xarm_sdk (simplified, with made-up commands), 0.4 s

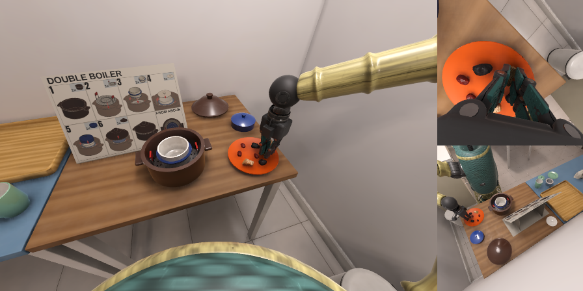R 553 -190 30, 0 0 -100, -76 -65 0, 12. Head -1 44. Camera 133 -2 463, 72 -1 -69, -1 -100 0
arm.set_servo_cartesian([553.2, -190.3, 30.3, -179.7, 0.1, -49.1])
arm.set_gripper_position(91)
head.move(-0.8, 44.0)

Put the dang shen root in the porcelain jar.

arm.set_servo_cartesian([548.2, -156.7, 90.5, -179.7, 0.2, -45.3])
arm.set_gripper_position(68)
